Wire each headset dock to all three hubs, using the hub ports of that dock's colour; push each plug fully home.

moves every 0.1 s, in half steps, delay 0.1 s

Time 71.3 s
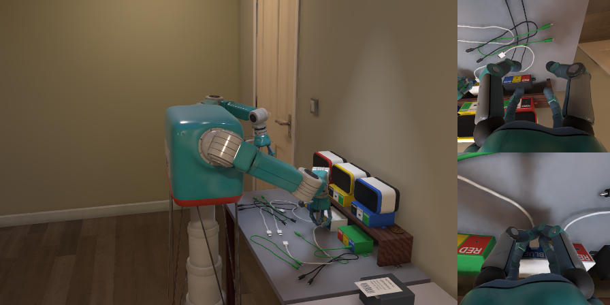C515 R591693672504600503541496591007t500499617i507500621m500520623r483500623e563624605 L539646751515599502423511563055t500534623i534500623m500466623r466500623e478588799

Rt500493503i501500501m500497499r505500498
Rt500494502i501500501
hold
Rt500500499i495500497m500490496r509500496
Rt500514491i477500482m500472484r527500483
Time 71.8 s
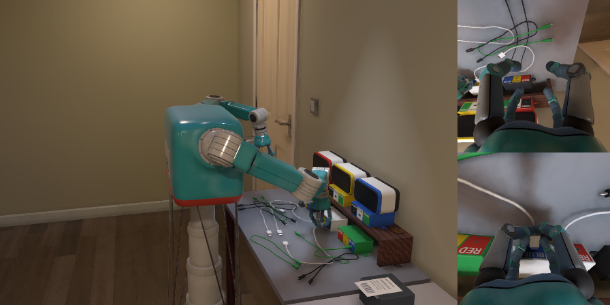C515 R591693672504600503541496591015t500493619i509500622m500522623r483500623e562624605 L539646751515599502423511563055t500534623i534500623m500466623r466500623e478588799

Rt500524481i465500464m500459467r539500466
Rt500524480i464500459m500457462r542500459
Rt500520482i464500460
Rt500517485i463500461
Rt500499504i474500472m500458463r542500460
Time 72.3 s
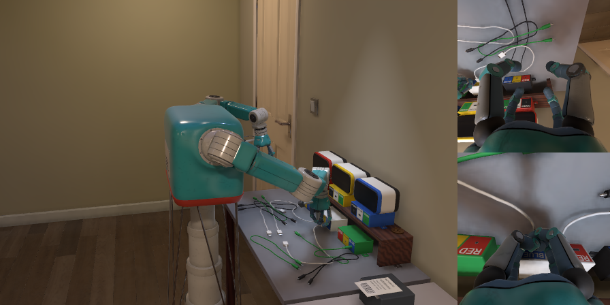C515 R591693672504600503541496591000t500519599i488500606m500520623r484500623e563624605 L539646751515599502423511563055t500534623i534500623m500466623r466500623e478588799

Rt500494510i487500489
Rt500491513i488500491m500458462
Rt500489514i485500483
Rt500490513i482500479
R498498499t500490512m500458463r540500461
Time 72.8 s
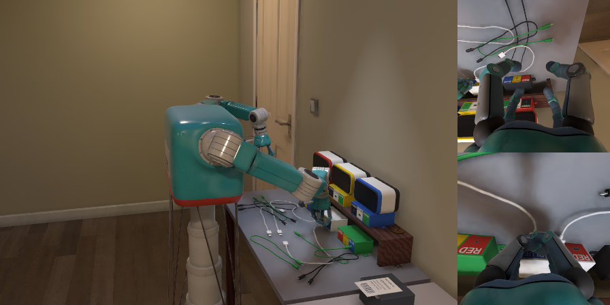C515 R591693672504600503541496591000t500521599i490500611m500521623r484500623e562624605 L539646751515599502423511563055t500534623i534500623m500466623r466500623e478588799

R491498498t500486514i487500487m500463472r536500470
R485502496t500483516i494500494m500470481r529500479
R485510496499502494500t500479518i500500501m500478488r522500487
R493514497500502490500t500476519i507500505m500487494r513500493
R496508499t500475518i512500507m500496498r503500498
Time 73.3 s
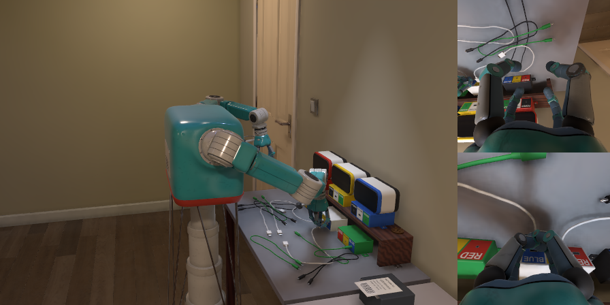C515 R589695671507600503541494591000t500515605i495500616m500521623r484500623e562626603 L539646751515599502423511563055t500534623i534500623m500466623r466500623e478588799

R498502499i510500506
Rt500482512m500495498r504500498
hold
Rt500497504i489500495m500488496r511500496
Rt500491503i500500498m500481492r519500491
